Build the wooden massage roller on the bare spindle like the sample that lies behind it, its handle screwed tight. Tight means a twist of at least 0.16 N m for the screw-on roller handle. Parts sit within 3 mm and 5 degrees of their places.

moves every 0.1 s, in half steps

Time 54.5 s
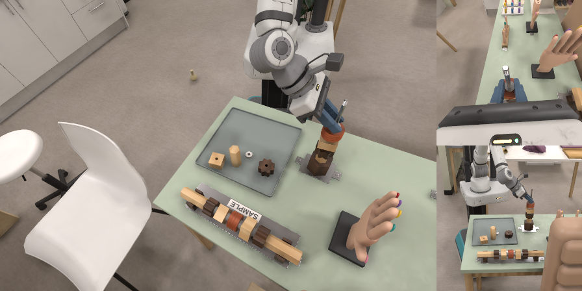C555 R552612334564571470458500409020e529515425

hold
hold
hold
hold
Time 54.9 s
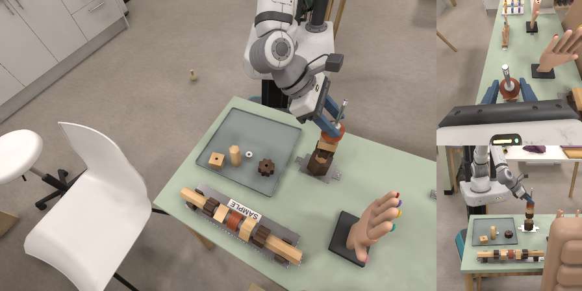C555 R552612334564571470458500409049e529515424

hold
hold
hold
R497498503
R476494511
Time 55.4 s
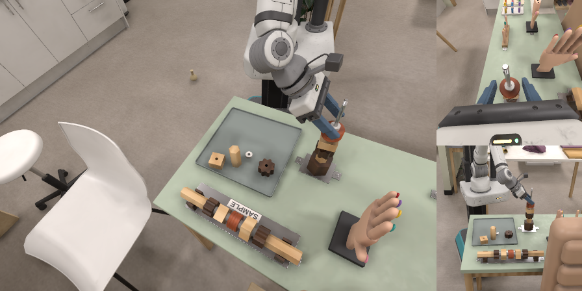C555 R552612335564571470458500409055e529515425

R449492522
R416500528500498500500
R395512528
R383526520502496501500
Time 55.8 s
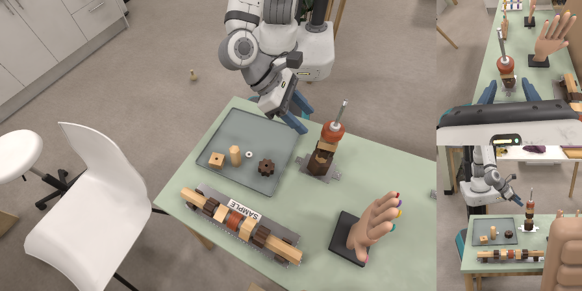C555 R533613340565571471459500409055e523515426

R383538513502494501500
R382544509500494500500
R380544508500496500500
R382542509500496500500
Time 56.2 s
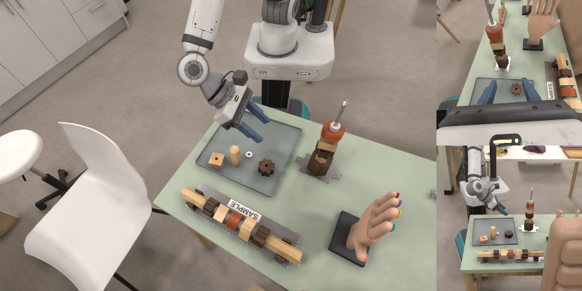C555 R505623342566570474463500407055e506524419

R382544507499494502500
R386552508
R393560508502496501500
R412576506
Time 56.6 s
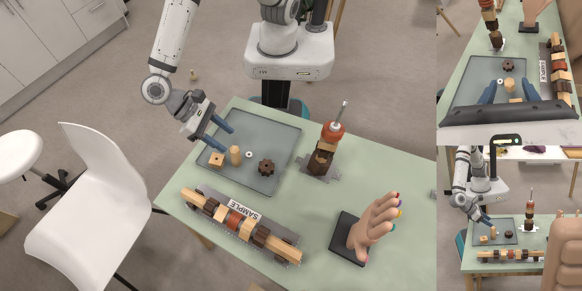C555 R484633344567570476466500406055e494533414

R434590504500498500500
R461584504
R480562502499500502500
R494532500
